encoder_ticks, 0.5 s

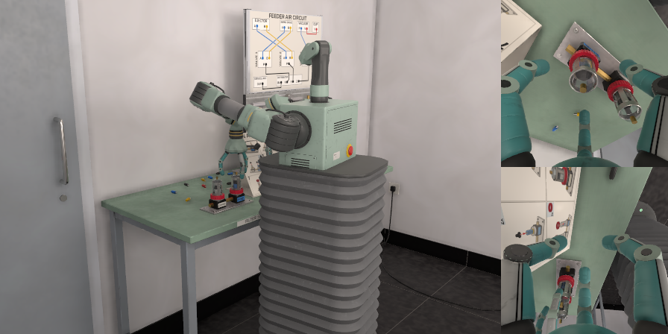R joints 86 63 -79 128 134 -120 -44, 380 -295 173, 0 0 -100, -86 50 0, 53, tips 0 -34 147, 30 17 147, -30 18 147. L joints 107 -4 -114 89 -93 78 -148, 445 -91 136, 0 0 -100, -86 51 0, 99, tips 0 58 146, 50 -29 146, -50 -29 147. Torso joints 380. Base. Camera -713 1504 632, 55 -80 -23, -83 -56 0
3023,2766,1153,3506,3568,685,1548,53,0,-34,147,30,17,147,-30,18,147,3266,2007,749,3065,986,2934,369,99,0,58,146,50,-29,146,-50,-29,147,380,0,0,2048

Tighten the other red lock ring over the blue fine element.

3024,2766,1153,3506,3570,683,1549,53,0,-34,147,30,17,147,-30,18,147,3372,2153,810,3301,993,2977,702,100,0,58,146,50,-29,146,-51,-29,147,380,0,0,2048
